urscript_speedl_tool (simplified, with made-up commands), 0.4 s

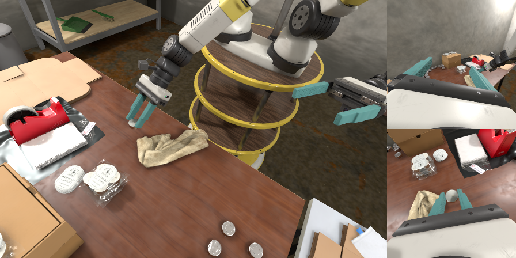R -129 521 473, -47 74 -48, -71 0 70, 36. L 311 270 340, -95 7 -32, -29 26 92, 110. Camera 586, 10 75 66, 99 -13 0

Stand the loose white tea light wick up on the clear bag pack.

right: speedl(in_tool([0.023, 0.004, -0.013, 0.00, 0.00, 0.00]), a=5)
right: rq_move(176)
left: speedl(in_tool([0.000, 0.000, 0.000, 0.00, 0.00, 0.00]), a=5)
left: rq_move(0)
